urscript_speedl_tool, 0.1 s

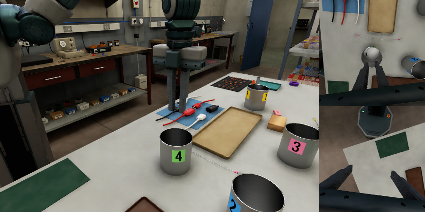R -443 116 217, 0 100 0, 92 0 39, 128. L 49 234 490, 0 100 0, 87 0 -49, 21. Base. Camera 1269, 0 43 90, 100 1 0

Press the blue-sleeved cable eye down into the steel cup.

halt
